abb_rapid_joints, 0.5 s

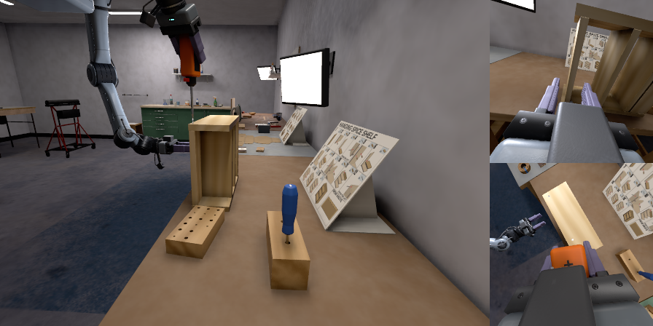R joints 65 52 -74 126 -60 -18 90, 427 -83 1319, 26 50 -82, 89 -46 0, 46. L joints -11 13 -44 51 52 40 42, 367 204 998, 99 -14 -1, -14 -99 0, 45. Torso joints 780. Base. Camera 519 -817 1227, 8 96 -28, 100 -8 2
T_ROB_R: MoveAbsJ [65.3,51.8,-74.3,126.0,-59.8,-17.5,89.8], vmax, fine, tool0;
T_ROB_R: g_MoveTo 45.9;
T_ROB_L: MoveAbsJ [-11.0,12.6,-43.6,51.0,52.1,40.3,41.6], vmax, fine, tool0;
T_ROB_L: g_MoveTo 45.1;
Set_torso [780.1];
Set_base [0.0,0.0,0.0];

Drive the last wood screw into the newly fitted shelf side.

T_ROB_R: MoveAbsJ [63.9,51.9,-74.8,125.6,-58.4,-18.7,88.1], vmax, fine, tool0;
T_ROB_R: g_MoveTo 36.0;
T_ROB_L: MoveAbsJ [-11.1,12.8,-43.8,51.4,52.1,40.1,41.6], vmax, fine, tool0;
Set_base [0.2,-0.1,0.0];
